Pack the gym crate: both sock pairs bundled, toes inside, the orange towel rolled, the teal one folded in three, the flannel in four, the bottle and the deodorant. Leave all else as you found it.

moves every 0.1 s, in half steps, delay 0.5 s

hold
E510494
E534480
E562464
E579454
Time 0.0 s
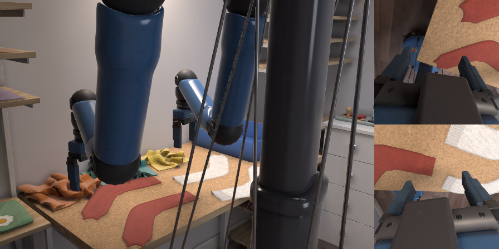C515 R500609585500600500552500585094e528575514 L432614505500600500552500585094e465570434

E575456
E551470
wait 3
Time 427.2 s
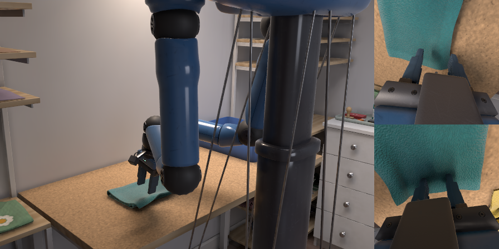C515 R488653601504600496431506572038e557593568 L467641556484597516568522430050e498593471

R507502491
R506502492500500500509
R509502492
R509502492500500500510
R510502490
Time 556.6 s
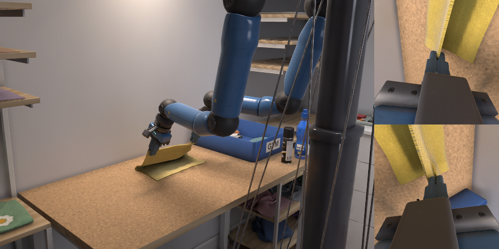C515 R510633668467588534439452564003e598575609 L466633623467588535561548436003e530576537

R515536484506500505500 L517534483506500505500
R510528488505500504500 L513530484505500504500
R508520491503500503500 L506522489503500503500
R504512495 L504510495
L501502498
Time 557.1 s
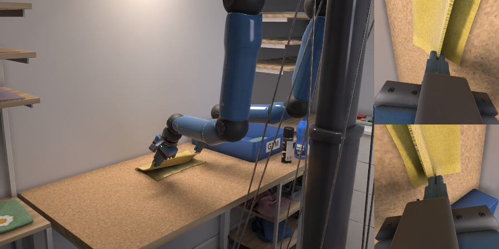C515 R514643663462584540442445561003e606576604 L471643617462584540558555439003e536577528

hold
hold
hold
hold
R502498501502500501510 L500498500502500501510
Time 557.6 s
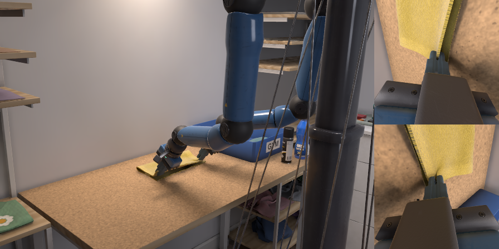C515 R517650660460581543444441559003e609577602 L474650614460581543556558441003e538577525

R504498501502500501512 L500498497502500504512
R507498501503500503500 L501498496502500504500
R509498502503500503517 L503496497502500504517
R507498501502500504500 L501496498503500503500
R504498501 L500496500503500503500
R503498500502500501500 L500498500
hold
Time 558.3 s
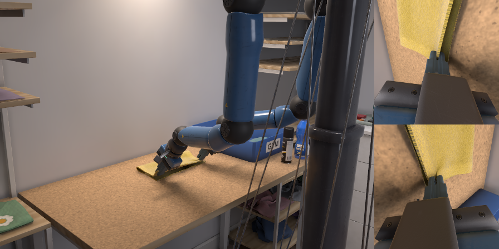C515 R517650660459580543445440558004e610577602 L474650614459580543555560442008e538577524

hold
hold
R507498495 L507498495
R513496490500500500504 L512496489500500500504
R518492487498500499500 L517492483498500499500
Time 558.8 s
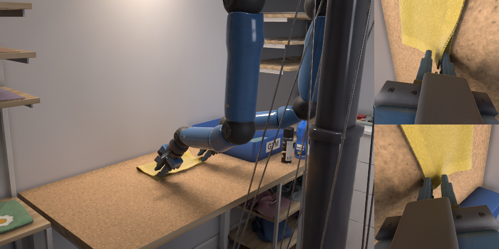C515 R519649660457579545446438557020e612577601 L474649613457578545554562443020e539577523

R520488485500500497507 L518488481497500497506
R517484488497500495500 L516486480495500493500
R518482491491500492500 L514482480492500491506
R515478494489500491500 L508476483492500491500
R511474496490500490503 L505474484491500492500
R507476498492500491500 L501476486491500492500
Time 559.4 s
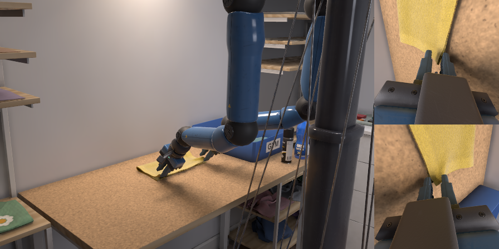C515 R522648658458579544446439557021e615577599 L477648611458579544554561442020e541577520

R506480499494500495500 L499482492494500495500
L498490496497500497500
hold
hold
hold
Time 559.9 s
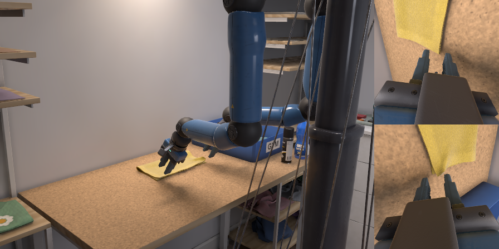C515 R526642656464585538441448562030e617577598 L480642606464585538558553438029e543577517

hold
R500498500 B500500501
B501503509
B503508524
B504513541
B505517554
B506520562
B507521566
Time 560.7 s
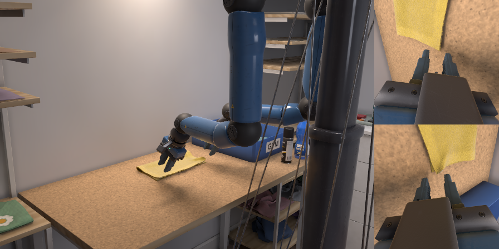C515 R526640656465586536440450563030e617577598 L479640605465587536559550437029e543577517

B507521566
B506519560
B504515550
B503510536
B502505520
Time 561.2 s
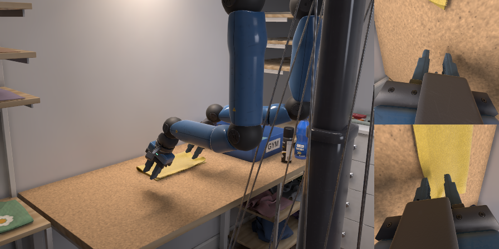C515 R503640640460586530431450552030e601577598 L465640582460587530569550448029e541577506

hold
hold
hold
hold
hold
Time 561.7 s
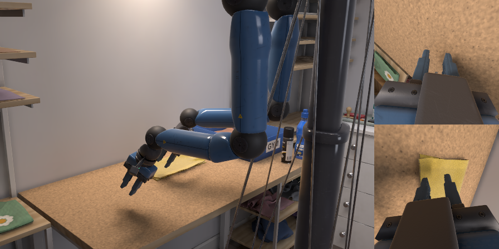C515 R476640615455587522422450537030e582577594 L451641550455587522578550463029e542577492

hold
R498498501498508501500
R497498504496516500500
R495498507494524501500
R493498508491532500503
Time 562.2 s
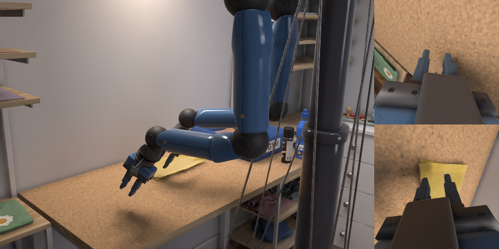C515 R476640614454586521421450536030e581577594 L451640550454587521578550464029e543577492

R494498506491534500500
R493498504491534500500
R494498506489536501500
R493496508489536501500
R493498508491534500500
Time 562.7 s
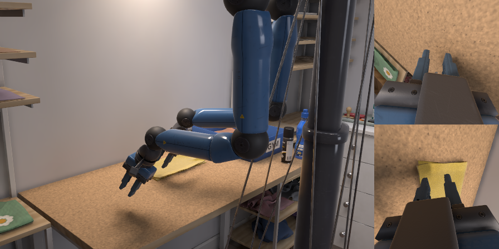C515 R475640615456587523426450546030e579577594 L451640549454587521579550464029e542577492

R494498506491534500500
R494496506492534502500
R494498506491534500503
R491498505489534501500
R493498504489536501500
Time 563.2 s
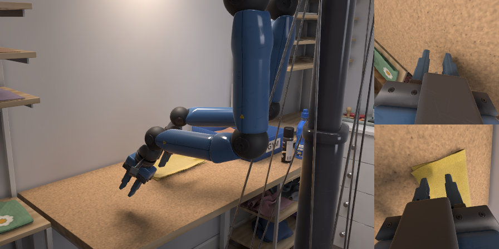C515 R473639616464589528447456572033e573577595 L451640549454587521579550464029e542577492

R494496506491536500500
R494496506491534500500
R494498506491534500500
R494498506491534500500
R493496504490534503500
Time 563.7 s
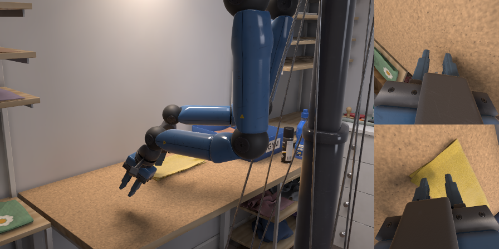C515 R471639618473591531474462589033e566576595 L451640549454587521579550464029e542577492

R493496504490536503503
R493498504491536500500
R493498504491534500504
R493498504489534501500
R493498504489534501500
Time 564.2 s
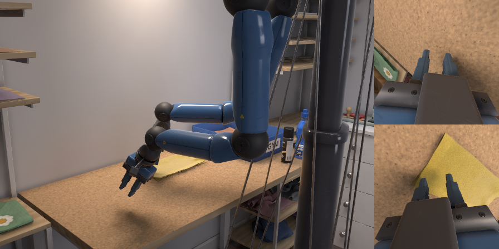C515 R469638620482594530506470595036e559574596 L451640549454587521579550464029e542577492

R493496504491534500500
R493496504491534500500
R493496504491534500500
R493498504491534500500
R494498501492528502503
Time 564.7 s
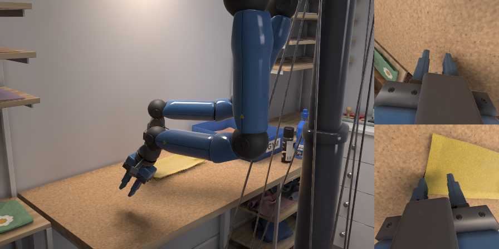C515 R467638621490596526538479590040e552572597 L451640549454587521579550464029e542577492

R496498500494518501500
R498498501498510501500
hold
hold
hold
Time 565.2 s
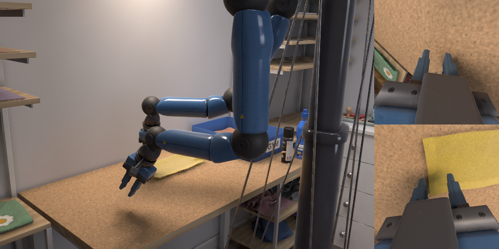C515 R465637622497598519565487575040e546570599 L451640549454587521579550464029e542577492

hold
hold
hold
hold
R501498502
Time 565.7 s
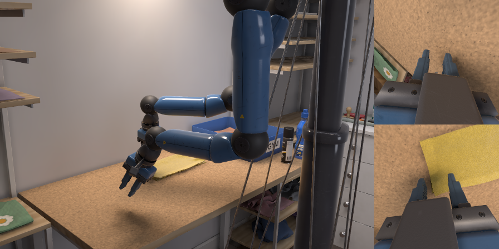C515 R465637622498598517572489568043e544569600 L451640549454587521579550464029e542577492

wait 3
R498508501499500498500
R497518504498500497500
R497528506497500495500
R495534507497500495500
R496538505497502495500
R499538503497502495500
R501538502498500497500
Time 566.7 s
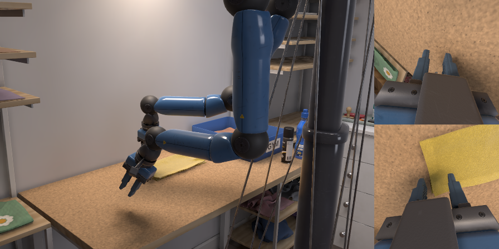C515 R465638622499599517572489569043e544569600 L451640549454587521579550464029e542577492

R500538500
R500532500
R500522500
hold
hold
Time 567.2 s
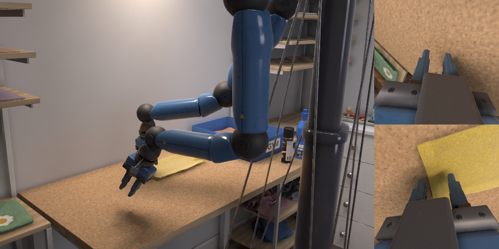C515 R464647624504599514572487568043e537565602 L451640549454587521579550464029e542577492

R502500499
hold
R500500500500500500495
R500500500501500497500
R501502502503500496494
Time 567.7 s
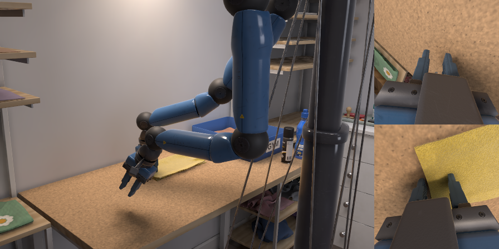C515 R464654624504599514572487569043e533563603 L451640549454587521579550464029e542577492

R501502502503500496500
R503500501503500496494
R504500503503500496500
R502500503503500496494
R502500503505500497500
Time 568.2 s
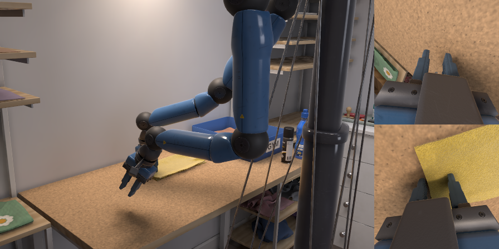C515 R464654624506599515571486568038e533563603 L451640549454587521579550464029e542577492

R501500502505500497494
R504500503503500496500
R504500503503500496494
R505502504503500496500
R505502504503500496495
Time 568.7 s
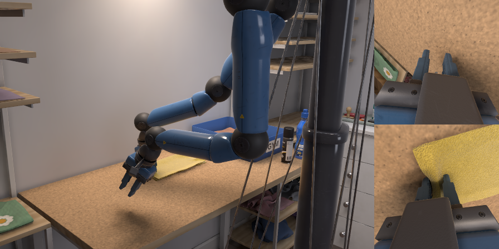C515 R465654624509598517571481568026e530561603 L451640549454587521579550464029e542577492

R505500504503500498500
R505502502503500498497
R505502502
R503502501501500497497
hold
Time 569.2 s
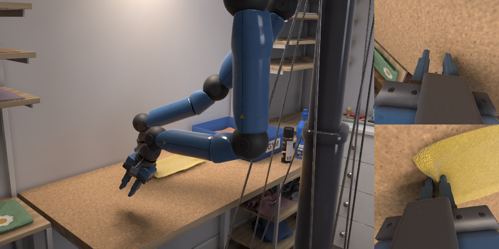C515 R465654625512597521570477567012e528560602 L451640549454587521579550464029e542577492

hold
hold
R502502499498500501497
R502502499498500501504
R502492499497500504500
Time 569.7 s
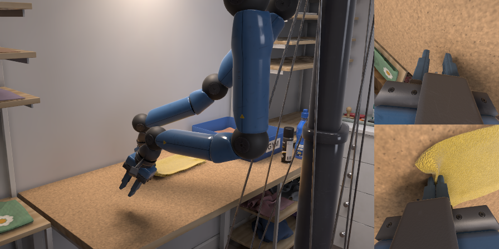C515 R466654626514596523570474567006e527559602 L451640549454586521579550464029e542577492

R503480501494500506500
R504470503490500510500
R505464504485500515500
R508466507485500518500
R510470510483500519500
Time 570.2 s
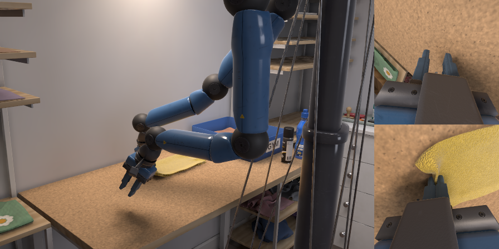C515 R466654626513597522570475567005e527559602 L451640549454587521579550464029e542577492

R512476514481500520500
R515480515481500520500
R516482516481500520500
R517484518481500520500
R520488519481500520500
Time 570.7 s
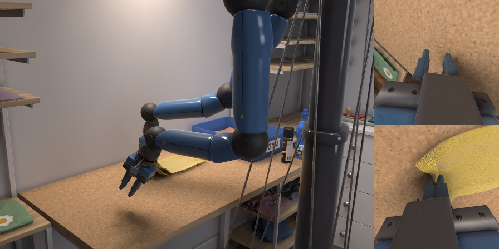C515 R467646627501599511572492569006e541567603 L451640549454587521579550464029e542577492

R520490519481500520500
R519490521481500520500
R522492522483500519500
R519496517485500515500
R514498513490500510500
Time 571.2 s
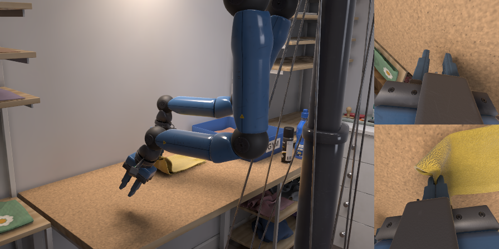C515 R471640631483598493571517568005e554572605 L451640549454587521579550464029e542577492

R507498508494500506500
hold
hold
hold
hold
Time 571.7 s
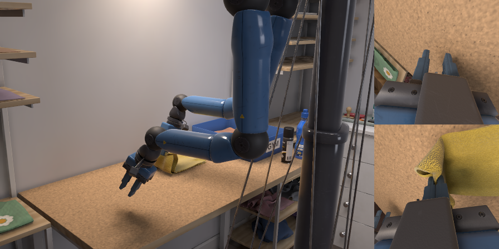C515 R477638637467592478567539564005e562574606 L451640549454587521579550464029e542577492

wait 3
R506498506496502505500
R514498513492502507500
R523498521487504510500
R527498528484506512500
R529498532483506514500
R531498531483504514500
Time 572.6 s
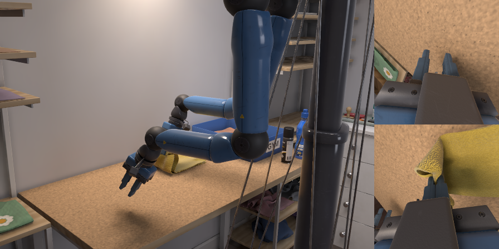C515 R477638637466591477566541563005e563574606 L451640549454587521579550464029e542577492

R530500529485504511500
R529500532489504509500
R531502531491504505500
R534502532493502504500
R532504533495502503500
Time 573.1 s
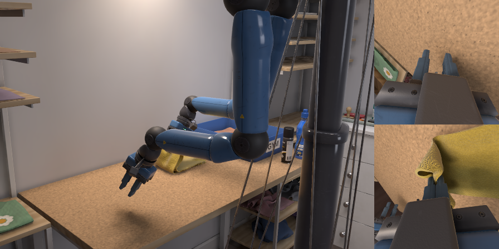C515 R483638644456584468564554555005e566575608 L451640549454587521579550464029e542577492

R532506533495502503500
R532506533496502500500
R532508533
R531512531501500497500
R531514531503500498500
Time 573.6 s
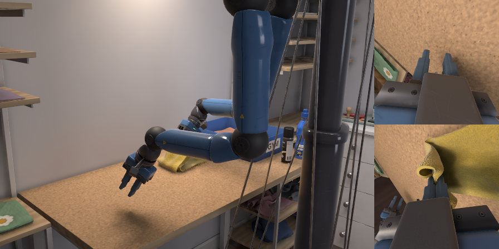C515 R492638652449576461561565546005e568574612 L451640549454587521579550464029e542577492

R525512525503500498500
R517510518
R510504510
R504502503
hold
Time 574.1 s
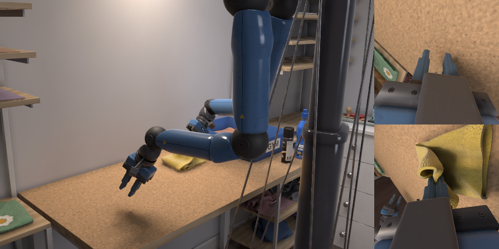C515 R501641661448575459561566544005e568573618 L451640549454587521579550464029e542577492

hold
hold
hold
hold
hold
